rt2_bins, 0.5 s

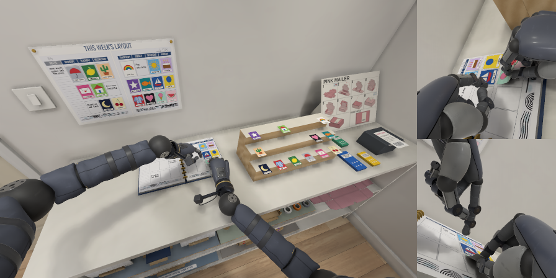R 593 -95 30, 75 9 -65, 66 -6 75, 0, tips 15 44 123, 16 55 125, 6 45 63, -10 43 56, -22 42 51. L 593 -3 48, 3 -2 -100, -74 67 -3, 0, tips 33 -78 94, 29 -110 121, 6 -41 64, -10 -37 59, -22 -38 54. Base. Head -9 42. Camera 133 -13 605, 73 -11 -67, -15 -99 0

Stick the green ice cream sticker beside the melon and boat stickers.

0 127 129 128 128 128 123 255 128 128 128 128 128 128 128 128 128 128 128 128 128 128 128 126 112 122 128 128 128 255 128 128 128 128 128 128 128 128 128 128 128 128 128 128 128 128 128 128 128 128
